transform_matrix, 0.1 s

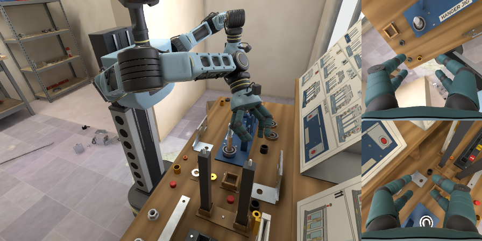R 550 -195 186, 44 -52 -73, -76 -65 0, 38, tips 19 -27 131, 19 27 131, -19 26 131, -19 -27 131. L 378 214 221, 1 0 -100, -50 -86 -1, 60, tips 19 38 131, 19 -38 131, -19 -38 130, -19 38 131. Base. Camera 589 -666 543, -43 72 -55, 89 46 -10
right matrix: 0.477 -0.761 0.439 0.550 -0.558 -0.649 -0.518 -0.195 0.679 0.002 -0.734 0.186; gripper: 0.038; thumb: 0.019 -0.027 0.131; index: 0.019 0.027 0.131; middle: -0.019 0.026 0.131; ring: -0.019 -0.027 0.131
left matrix: 0.865 -0.502 0.005 0.378 -0.502 -0.865 0.005 0.214 0.002 -0.007 -1.000 0.221; gripper: 0.060; thumb: 0.019 0.038 0.131; index: 0.019 -0.038 0.131; middle: -0.019 -0.038 0.130; ring: -0.019 0.038 0.131
base: 0.000 0.000 0.000

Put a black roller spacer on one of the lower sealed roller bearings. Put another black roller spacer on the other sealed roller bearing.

right matrix: 0.477 -0.761 0.439 0.550 -0.557 -0.649 -0.518 -0.194 0.679 0.002 -0.734 0.186; index: 0.019 0.027 0.132; middle: -0.019 0.027 0.131
left matrix: 0.865 -0.502 0.004 0.379 -0.502 -0.865 0.003 0.215 0.002 -0.005 -1.000 0.220; index: 0.019 -0.039 0.131; middle: -0.019 -0.039 0.130
base: -0.001 -0.022 -0.002
